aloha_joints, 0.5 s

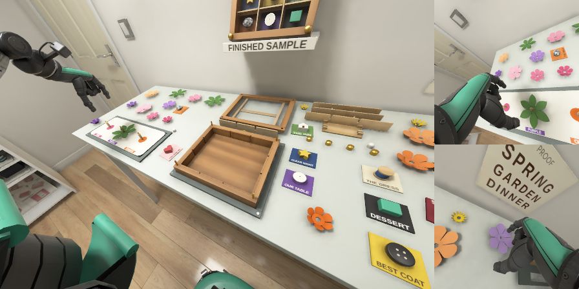R joints 117 47 -103 62 -101 57 -147, 738 -377 866, 0 0 -100, 97 -24 0, 54, tips 15 -1 124, 15 94 125, 6 43 75, -10 40 66, -22 39 59. L joints 114 106 -72 82 82 -78 5, 397 700 974, 1 -1 -100, -86 -50 -1, 55, tips 15 1 124, 15 -94 126, 6 -44 74, -10 -40 66, -21 -39 59. Torso joints 128. Base. Head 31 30. Camera 201 47 1164, 57 45 -69, 50 -86 -15
[1.985, 1.844, -1.249, 1.436, 1.427, -1.353, 0.093, 0.57, 0.015, 0.001, 0.124, 0.015, -0.094, 0.126, 0.006, -0.044, 0.074, -0.010, -0.040, 0.066, -0.021, -0.039, 0.059, 2.041, 0.822, -1.793, 1.074, -1.757, 0.994, -2.558, 0.57, 0.015, -0.001, 0.124, 0.015, 0.094, 0.125, 0.006, 0.043, 0.075, -0.010, 0.040, 0.066, -0.022, 0.039, 0.059, 0.128, 0.000, 0.000, 0.000, 0.544, 0.519]

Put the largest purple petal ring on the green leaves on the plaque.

[1.985, 1.845, -1.248, 1.435, 1.427, -1.354, 0.091, 0.58, 0.015, 0.000, 0.124, 0.015, -0.095, 0.125, 0.006, -0.044, 0.074, -0.010, -0.040, 0.066, -0.021, -0.039, 0.059, 1.992, 0.680, -1.757, 0.810, -1.689, 0.973, -2.697, 0.57, 0.015, -0.001, 0.125, 0.015, 0.094, 0.125, 0.006, 0.044, 0.074, -0.010, 0.040, 0.066, -0.021, 0.039, 0.059, 0.128, 0.000, 0.000, 0.000, 0.544, 0.519]
